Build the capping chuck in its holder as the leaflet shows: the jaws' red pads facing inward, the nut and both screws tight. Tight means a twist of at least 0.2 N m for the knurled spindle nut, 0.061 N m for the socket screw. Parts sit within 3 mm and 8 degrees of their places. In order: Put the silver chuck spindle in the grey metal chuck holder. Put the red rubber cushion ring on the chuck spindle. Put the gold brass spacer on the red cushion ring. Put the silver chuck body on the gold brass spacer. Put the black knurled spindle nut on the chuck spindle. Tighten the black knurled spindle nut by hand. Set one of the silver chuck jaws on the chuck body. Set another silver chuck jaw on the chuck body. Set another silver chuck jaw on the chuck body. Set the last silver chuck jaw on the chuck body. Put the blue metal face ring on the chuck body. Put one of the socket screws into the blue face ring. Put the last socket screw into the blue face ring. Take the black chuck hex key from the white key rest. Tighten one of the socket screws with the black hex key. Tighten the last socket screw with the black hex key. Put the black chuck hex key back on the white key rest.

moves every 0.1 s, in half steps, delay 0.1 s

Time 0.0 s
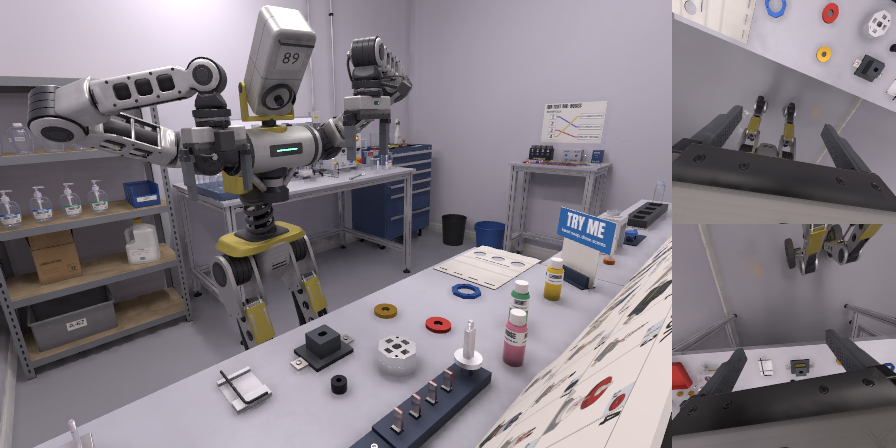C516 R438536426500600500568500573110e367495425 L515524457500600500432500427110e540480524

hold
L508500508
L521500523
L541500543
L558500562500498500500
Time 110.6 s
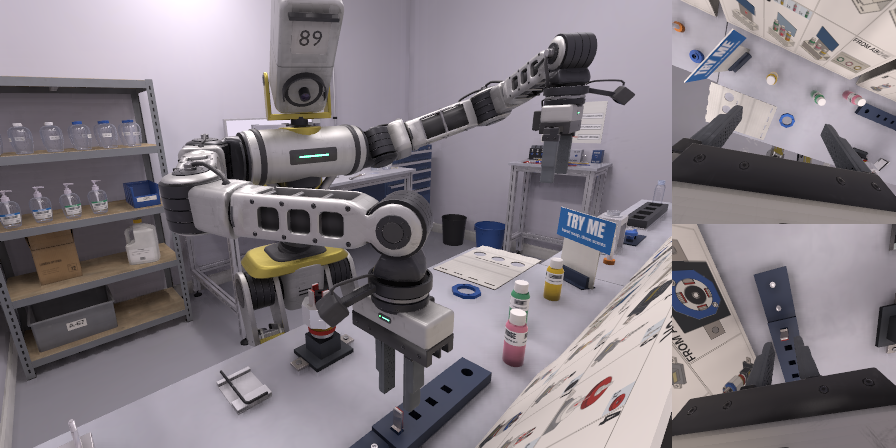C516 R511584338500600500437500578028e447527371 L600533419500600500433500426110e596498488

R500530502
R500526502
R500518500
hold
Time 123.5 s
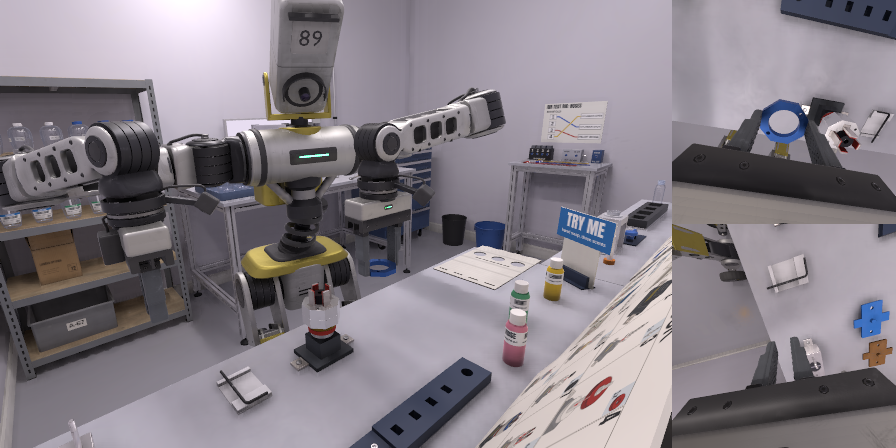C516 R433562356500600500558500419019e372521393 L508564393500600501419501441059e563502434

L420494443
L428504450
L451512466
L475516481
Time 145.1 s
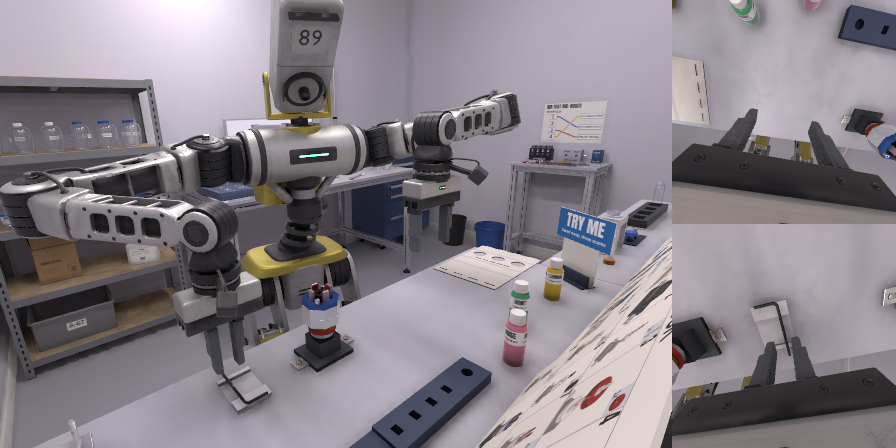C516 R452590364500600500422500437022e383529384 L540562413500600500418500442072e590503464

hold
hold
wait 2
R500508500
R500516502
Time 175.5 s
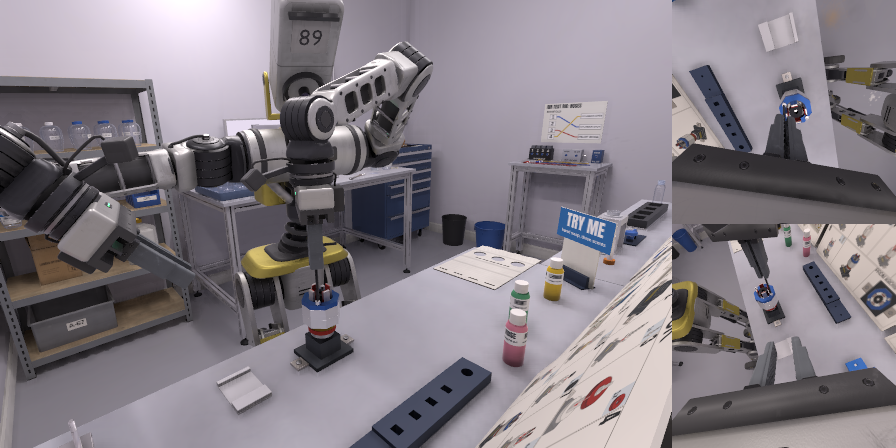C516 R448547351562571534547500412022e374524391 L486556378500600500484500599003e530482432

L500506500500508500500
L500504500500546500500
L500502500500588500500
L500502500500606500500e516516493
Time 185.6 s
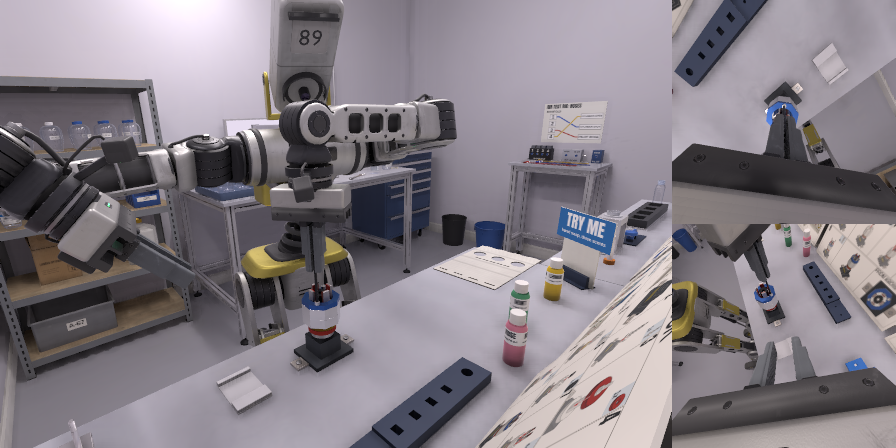C516 R448547352562571534548500412022e374524391 L486558378500600499404500528003e541506424

hold
hold
L500502500500492500500
L500502500500482500500
L500500500500472500500
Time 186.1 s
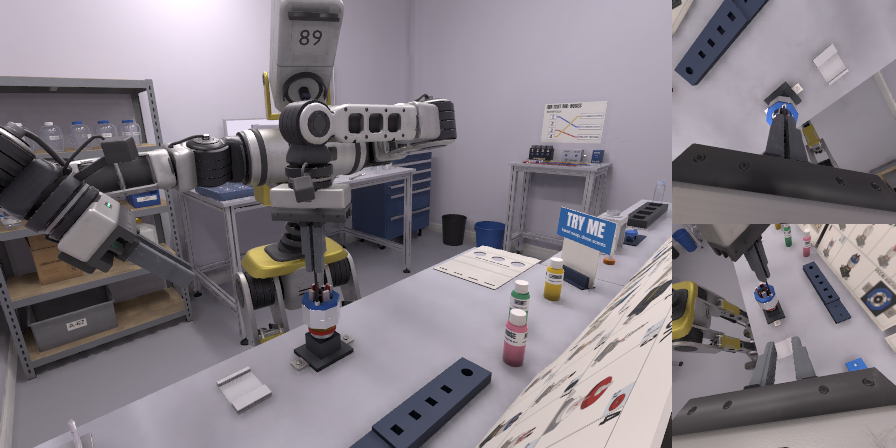C516 R448547352562571534547500412022e374524391 L486558378500600499402500522003e541506424

L500498500500470500500
L500484500500480500500
L500470500500486500500
L500460502500474500500
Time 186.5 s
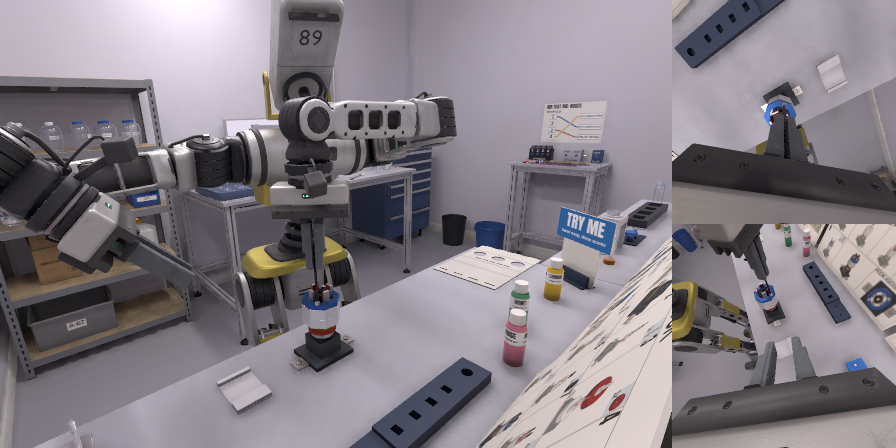C516 R448547351562571534547500412022e374524391 L486555378500600499400500506003e541504425

L500458504500456502500
L502472506500428500500
L504490510500404500500e506478508
L502498510500394500500e506478508
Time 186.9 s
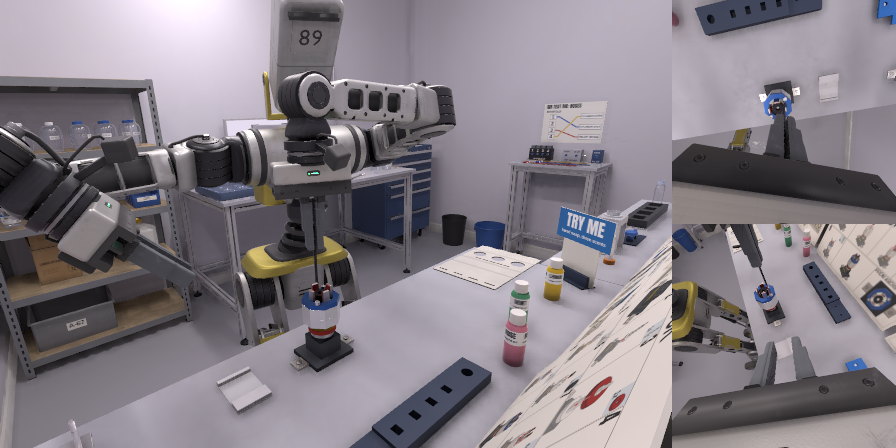C516 R448547351562571534547500412022e374524391 L486549380500600499410500456003e541499426

L502498510500392502500e506482506
L502500510500392502500e506484506
L502500512500392502500e506482508
L502500512500390500500e504480508
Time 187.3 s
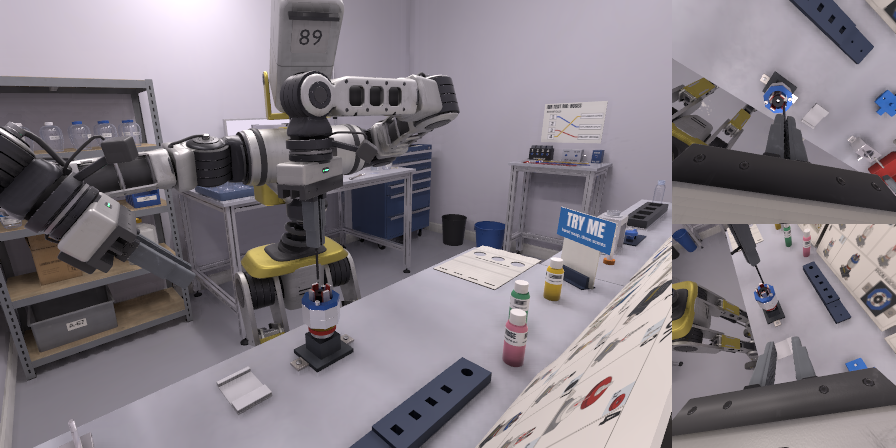C516 R448547351562571534548500412022e374524391 L486549382500600499470499405003e543495428

L502500510502390500500e502480508
L502500510500392500500e502478510
L502500510500392500500e502478512
L502500510500390500500e500476512
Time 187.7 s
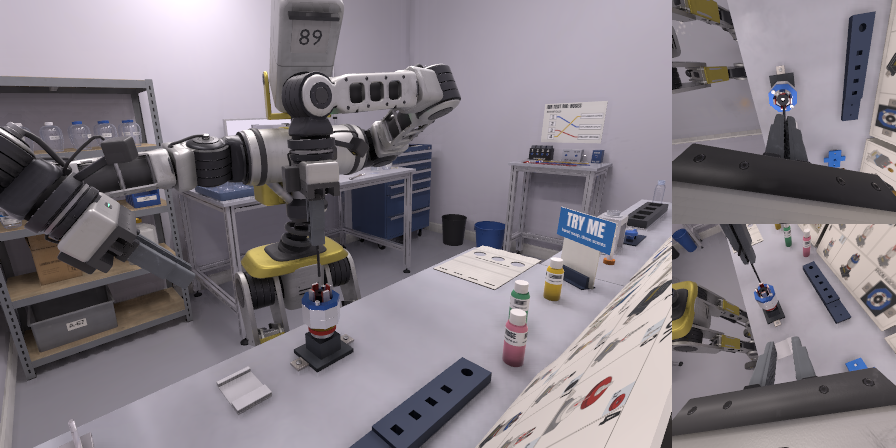C516 R448547351562571534547500412022e374524391 L487549384500600500540499408003e543492429

L502500510500390502500e500474512
L502500512500392500500
L502500510500392500500
L502500510500390500500
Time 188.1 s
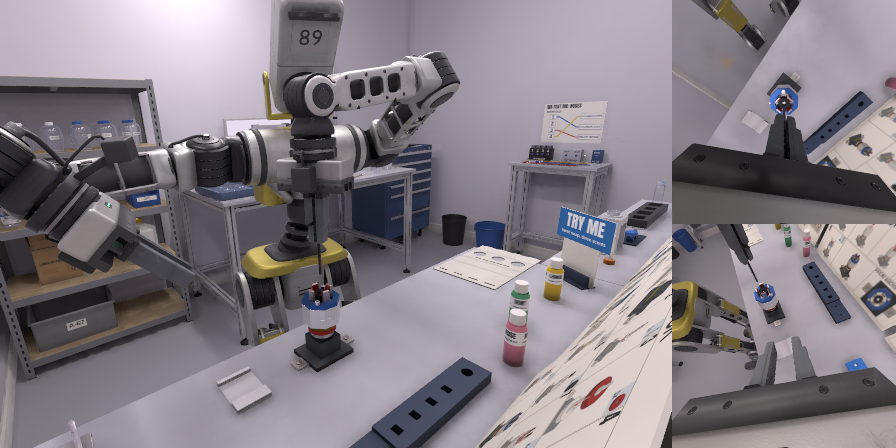C516 R448547351562571534547500412022e374524391 L487549387500600500597500476003e542485432

L502498510500390500500
L502498512500392500500
L502500512500392502500
L502502510500394502500e483468519
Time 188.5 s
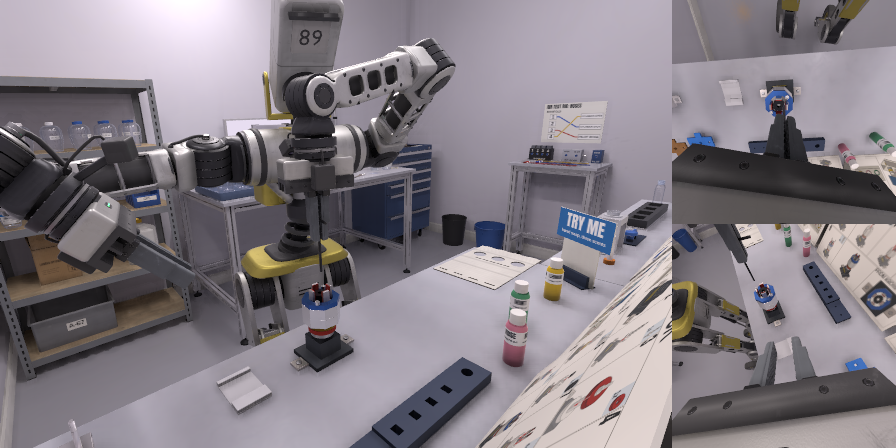C516 R448547352562571534548500412022e374524391 L487549389500600499584501555003e541478436

L502504508502404500500
L500512506502430500500
L500520504500458500500
L502524502500480500500
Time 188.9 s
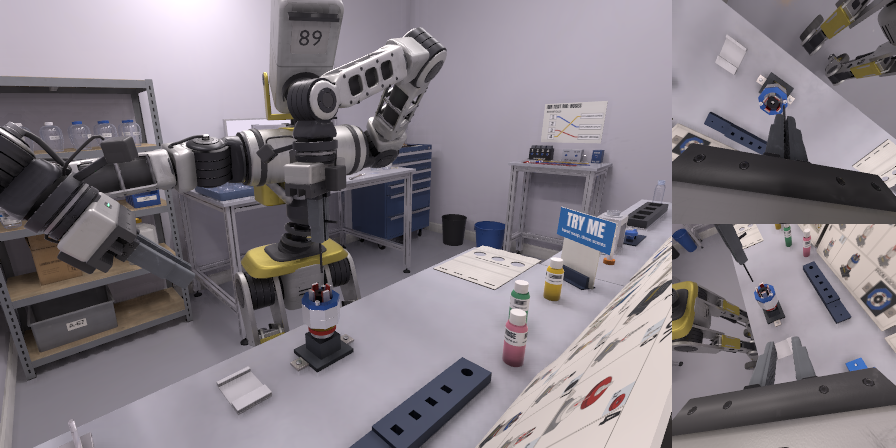C516 R448547352562571534548500412022e374524391 L488550390500600500546500589003e538475438

L502520502
L500512500
hold
L500502500
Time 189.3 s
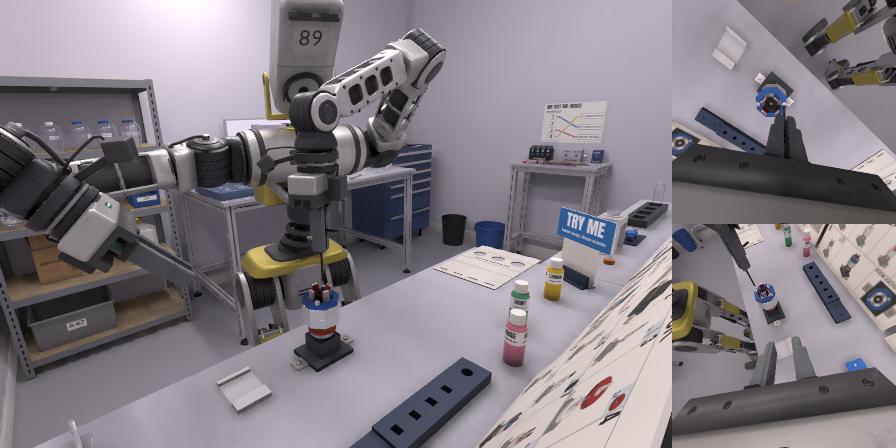C516 R448547351562571534547500412022e374524391 L488554391500600500541500591003e537475438

hold
L500500500
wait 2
L500506500
L502512500
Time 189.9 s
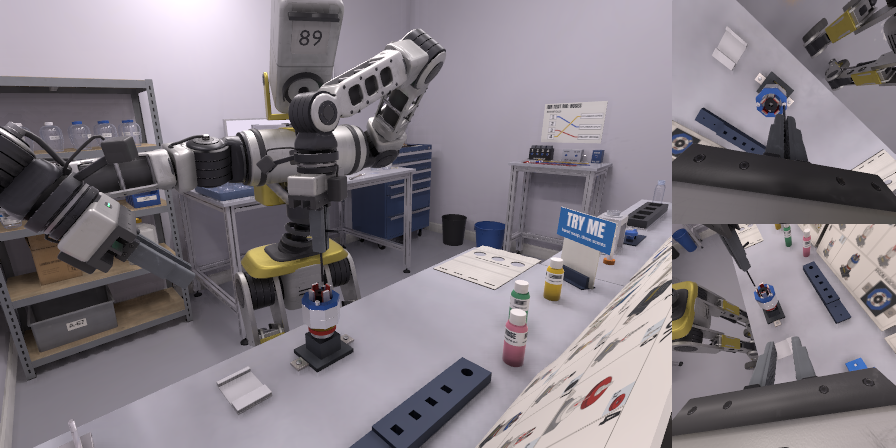C516 R448547352562571534547500412022e374524391 L488554391500600500541500591003e537476438

L500514500500502500500
L498510500
L500506500
L500506500500508500500
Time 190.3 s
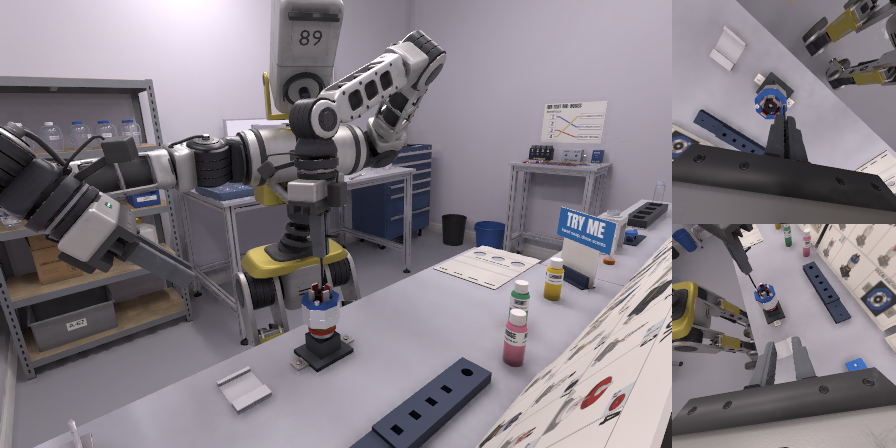C516 R448547352562571534547500412022e374524391 L488556391500600500542500591003e537476437

L500506500500548500500
L500502500500594500500
L500502500500616500500
L500502500500620500500
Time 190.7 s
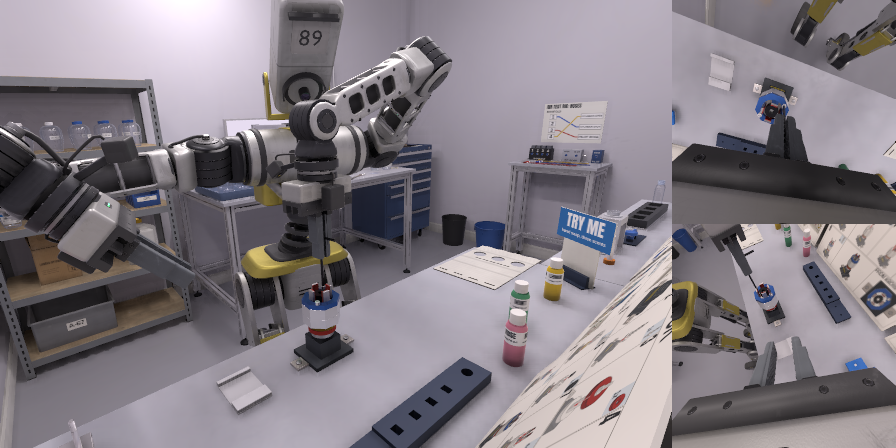C516 R448547352562571534547500412022e374524391 L488557391500600500585500553003e541481435

L500502500500620500500
L500502500500620500500
L500502500500620500500e516528489
L500502500500620500500
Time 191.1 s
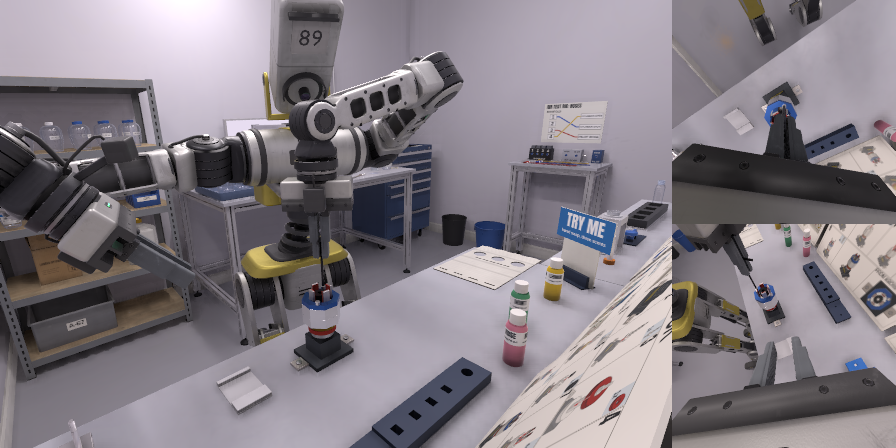C516 R448547351562571534547500412022e374524391 L488557391500600500595500468003e545487432

L500502500500620500500
L500502500500620500500
L500502500500620500500e508524492
L500502500500620500500
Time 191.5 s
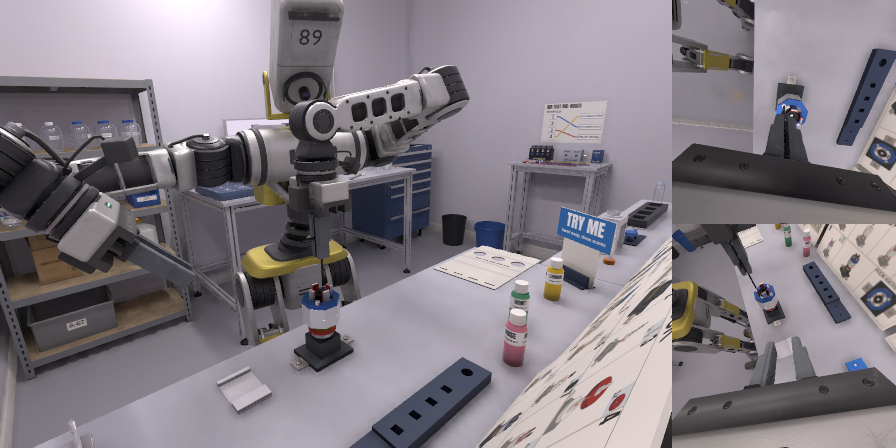C516 R448547352562571534547500412022e374524391 L488557391500600500544500410003e547492430

L500502500500620500500
L500502500502620500500
L500502498502620500500
L500502500500620500500
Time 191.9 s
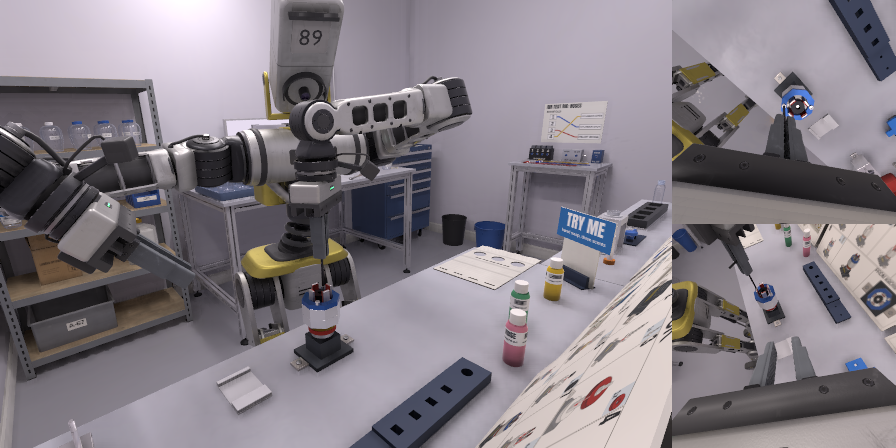C516 R448547352562571534547500412022e374524391 L488557391500600500448500415003e549499428

L500502500500620500500e506514498
L500502500500620500500
L500502500500620500500
L500502500500618500500
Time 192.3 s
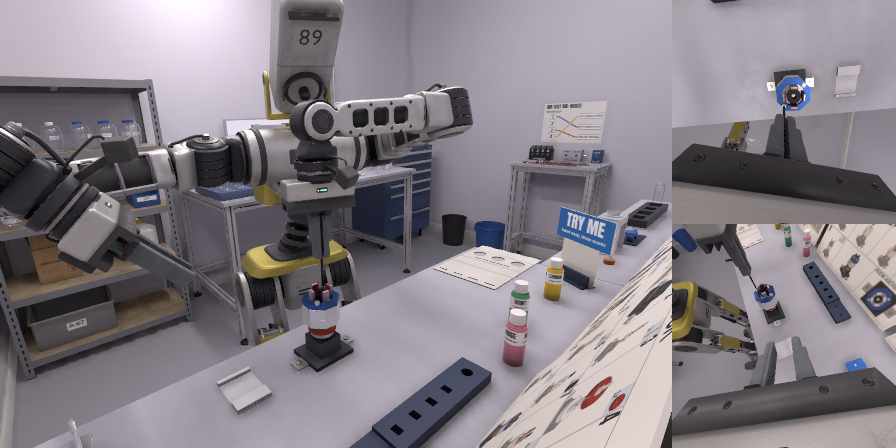C516 R448547352562571534547500412022e374524391 L488557391500600500401500488003e550502428

L500502498500618500500
L500502498500612500500
L500502500500570500500
L500502500500524500500
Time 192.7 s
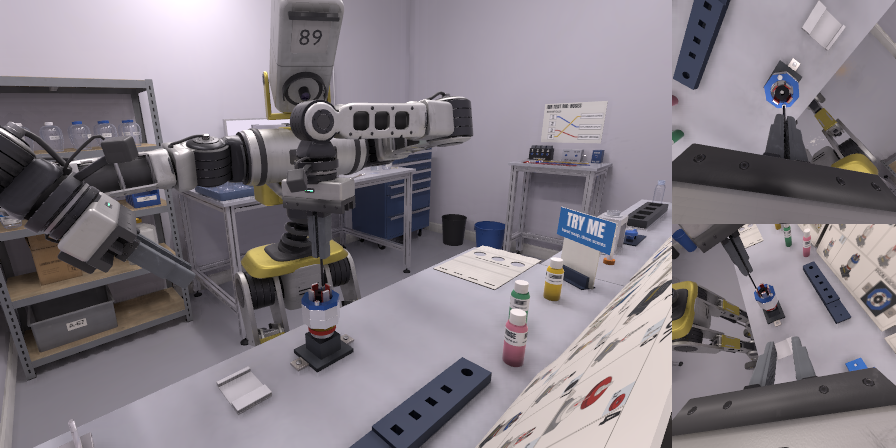C516 R448547352562571534547500412022e374524391 L488557391500600500418500558003e550505427

L500502500500504500500
hold
L500500498500498500500
L500494498500490500500
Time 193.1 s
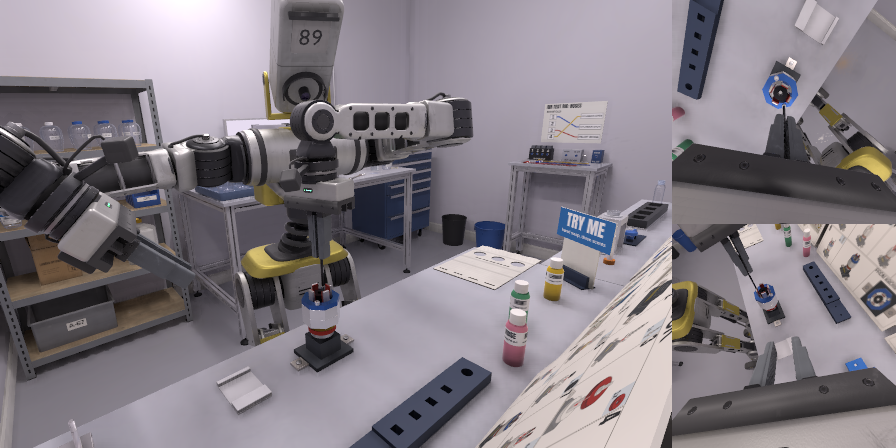C516 R448547352562571534547500412022e374524391 L488557391500600500420500559003e550506427

L500490500500478500500
L500486500500446500500
L500490500500416500500
L500496500500396500500e498476506
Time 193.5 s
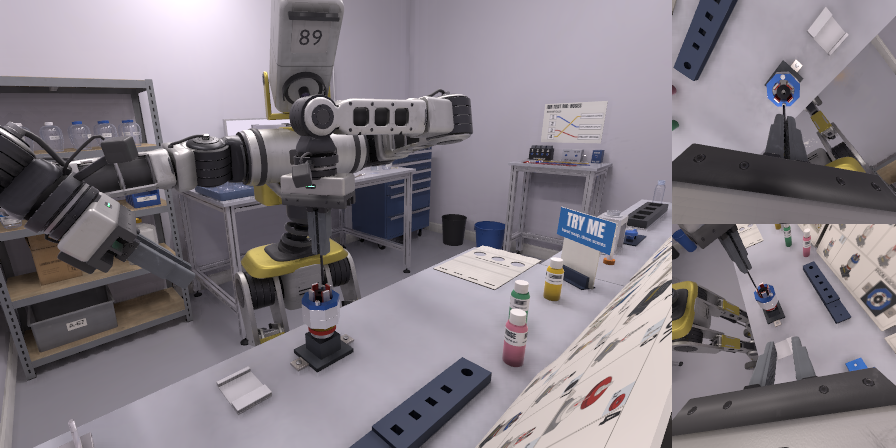C516 R448547352562571534547500412022e374524391 L488555391500600500403500525003e550503427

L500500500500386500500
L500500500500382500500
L500500500500382500500
L500500500500382502500
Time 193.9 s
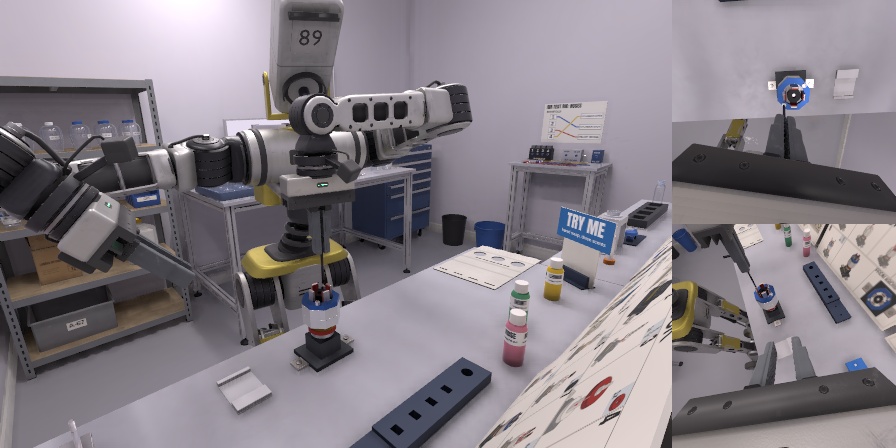C516 R448547351562571534547500412022e374524391 L488555391500600500418500442003e549499428

L500500500500380500500
L500500500500380500500
L500500500500382500500e494472508
L500498500500382500500
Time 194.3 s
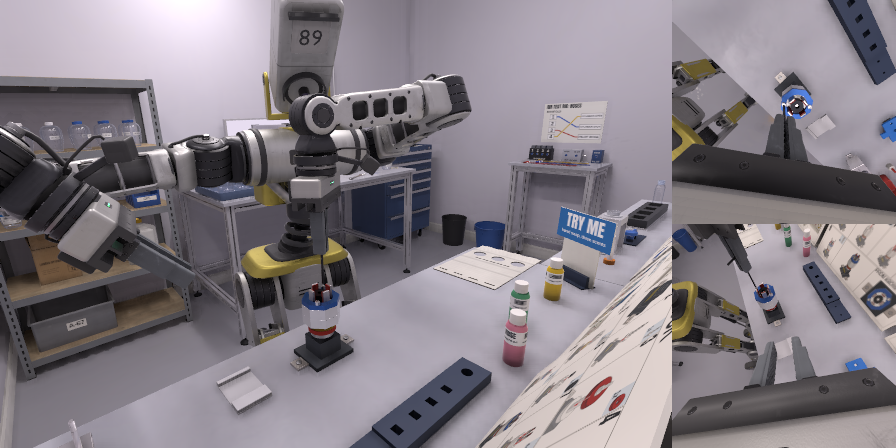C516 R448547351562571534548500412022e374524391 L488555391500600500493500400003e548494430

L500498500500380500500
L500500500500380500500
L500500500500382500500
L500500502500382500500e486470512
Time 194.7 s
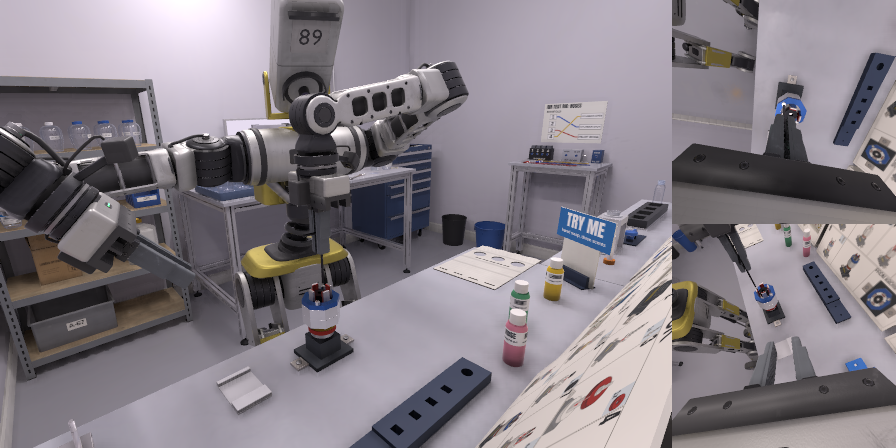C516 R448547351562571534548500412022e374524391 L488555391500600500566500425003e547490431

L500500500500380500500
L500500500500380500500
L500500500500382500500
L500500500500382500500
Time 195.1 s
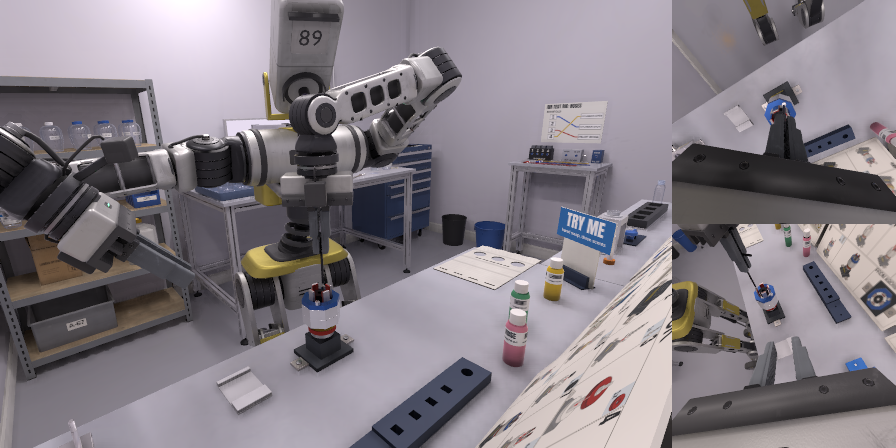C516 R448547351562571534547500412022e374524391 L488555391500600500599500515003e543483434

L500498500500380500500e475466515
L500498500500380500500
L500500500500382500500
L500500500500382500500
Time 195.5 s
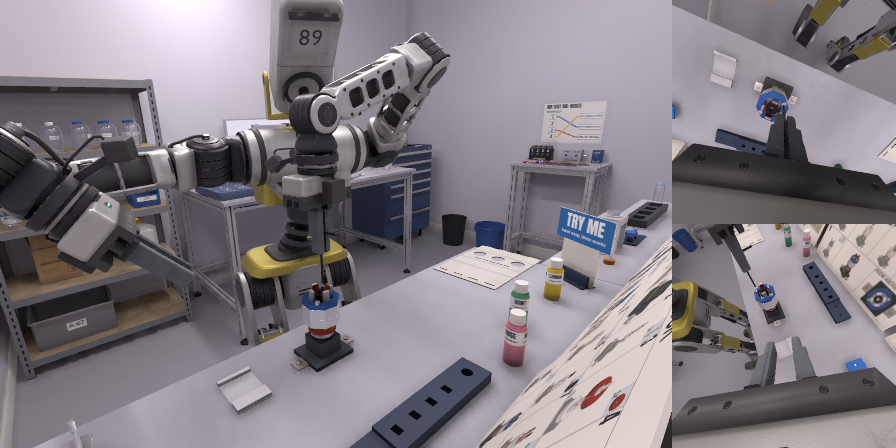C516 R448547352562571534548500412022e374524391 L488555391500600500550500586003e537476437

L500500500500388500500
L500500500500428500500
L500500500500470500500
hold
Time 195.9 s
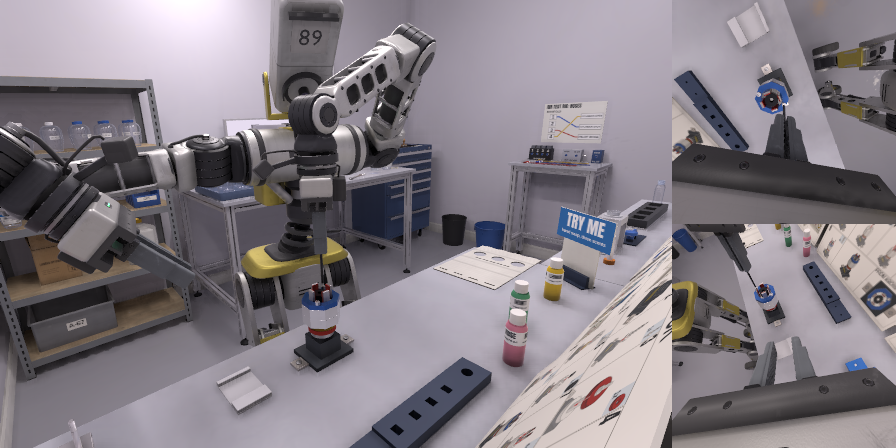C516 R448547352562571534548500412022e374524391 L488555391500600500497500600003e533472440

L500500500500498500500
hold
hold
L500504500
L500508500
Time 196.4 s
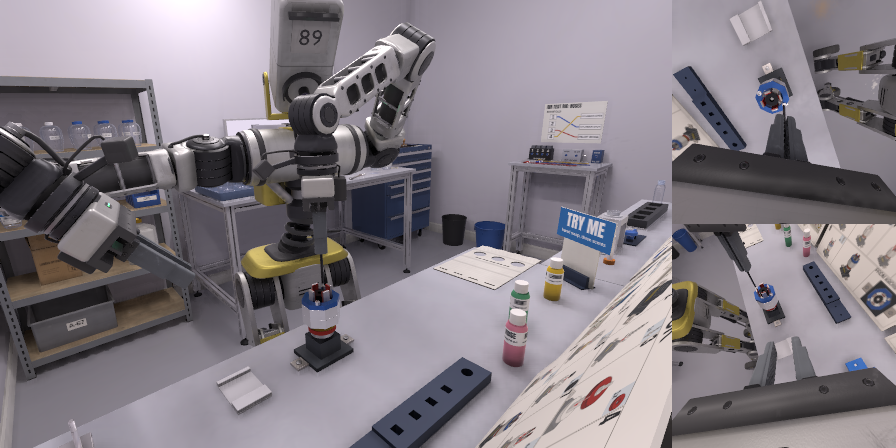C516 R448547352562571534547500412022e374524391 L488555391500600500496500600003e533472440

L500510502
L500508500
L500506500
L500506500500508500500
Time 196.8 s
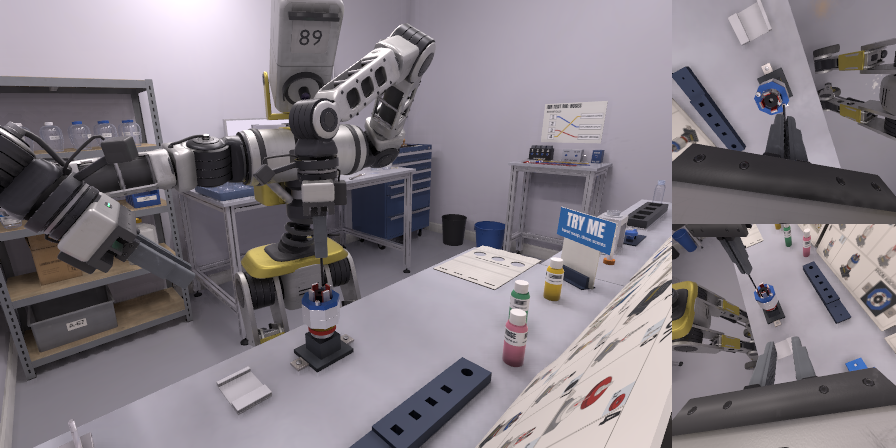C516 R448547352562571534547500412022e374524391 L488557391500600500496500600003e533473439

L500504500500550500500
L500502500500594500500
L500502500500614500500
L500502500500618500500
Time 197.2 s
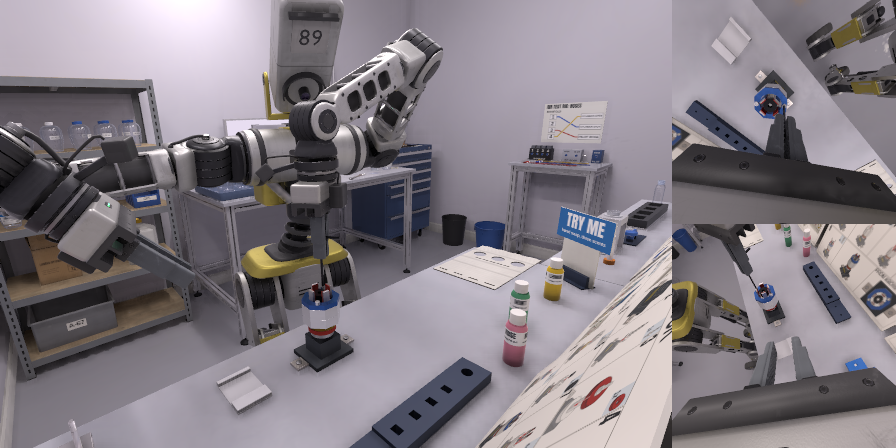C516 R448547351562571534547500412022e374524391 L488557391500600500551500586003e538477436

L500502500500620500500
L500502500500620500500e520528487
L500502500500620500500
L500502500500618500500
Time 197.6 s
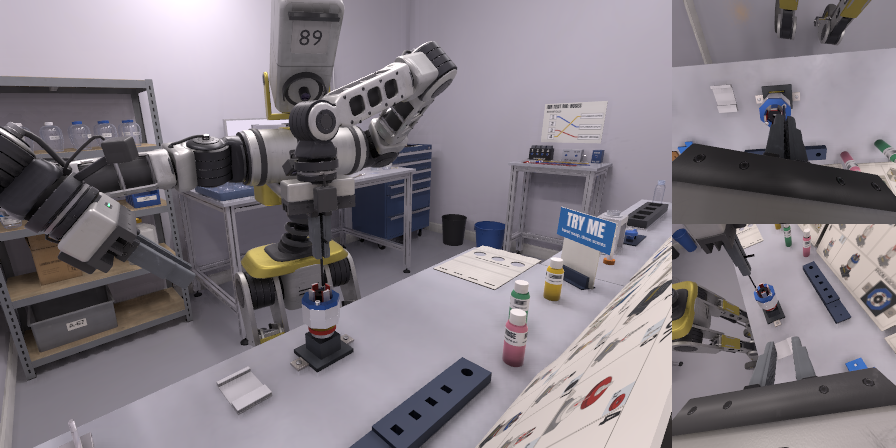C516 R448547352562571534547500412022e374524391 L488557391500600500597500525003e542482434

L500502500500618500500
L500502500502620500500
L500502500502620500500
L500502500500618500500
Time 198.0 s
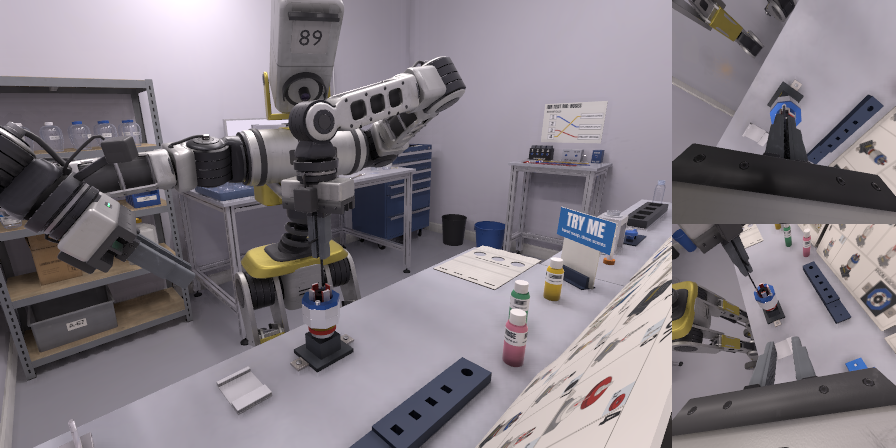C516 R448547351562571534547500412022e374524391 L488557391500600500574500432003e546490431

L500502500500618500500e510524492
L500502500500620500500
L500502500500620500500
L500502500500618500500
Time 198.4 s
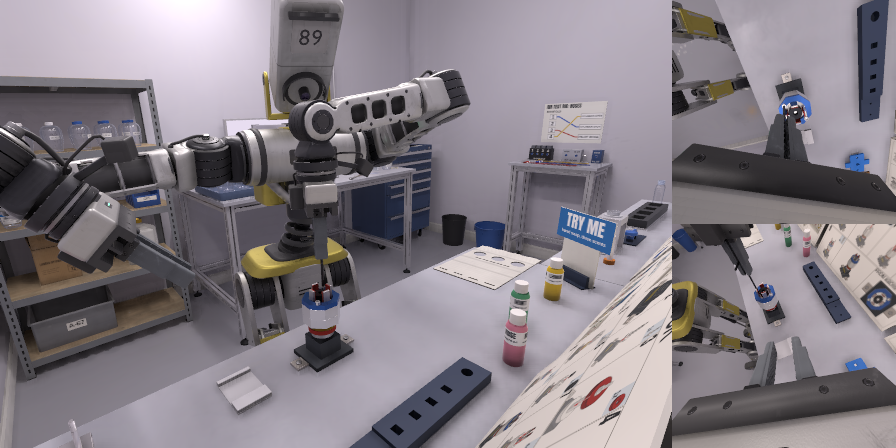C516 R448547352562571534547500412022e374524391 L487557391500600500494500400003e548495429

L500502500500618500500e506518496
L500502500502618500500
L500502500500618500500
L500502500500618500500
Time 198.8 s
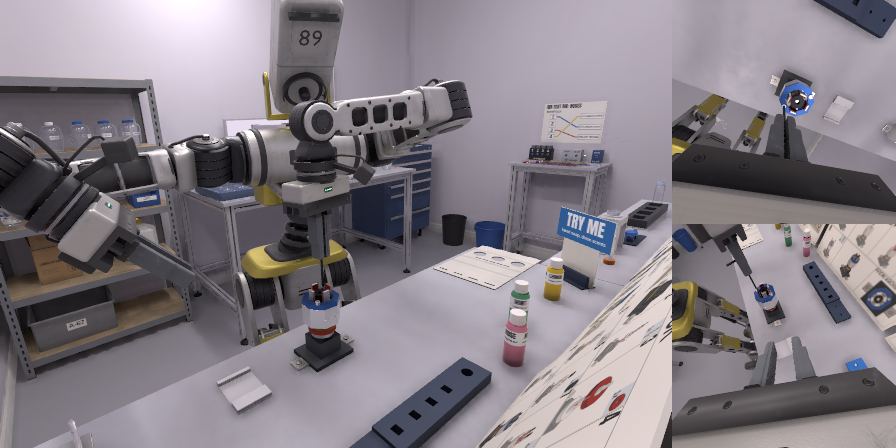C516 R448547352562571534547500412022e374524391 L487557391500600500426500433003e549498428

L502502500500618500500
L500502498500618500500
L500502498500618500500
L500502500500610500500
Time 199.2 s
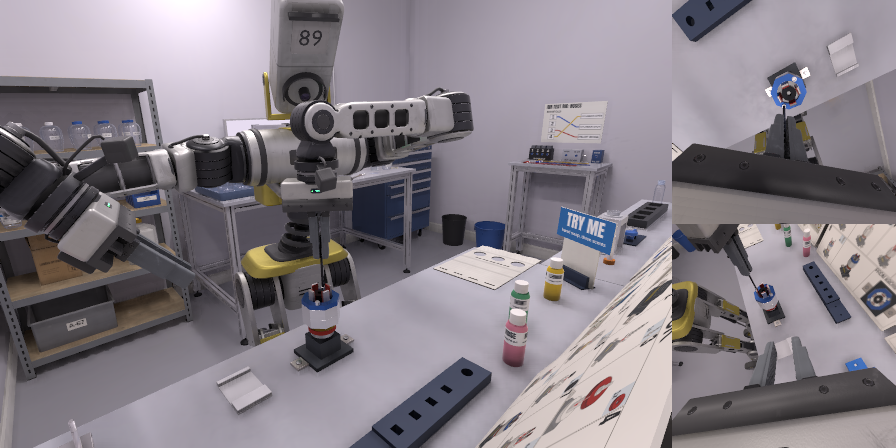C516 R448547352562571534547500412022e374524391 L488557391500600499401500515003e550503427

L500502500500570500500
hold
L500502500500504500500
hold
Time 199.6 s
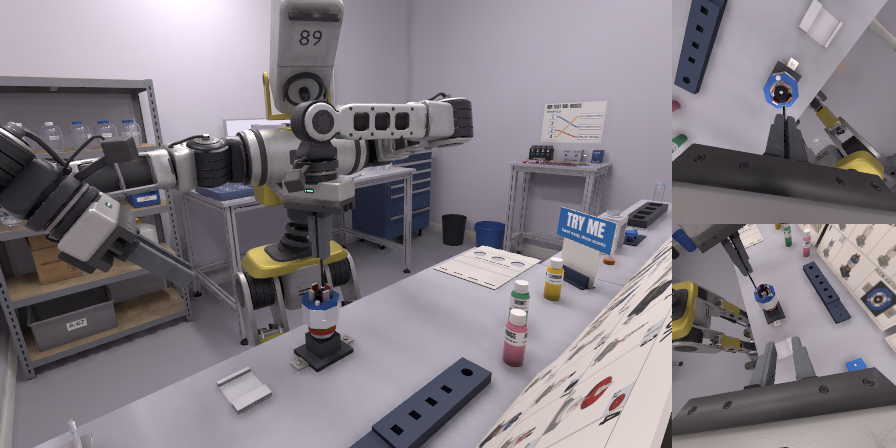C516 R448547352562571534547500412022e374524391 L488557391500600500416500554003e550506427

hold
L500494498500490500500e498488502
L500488498500476500500
L500486500500446500500
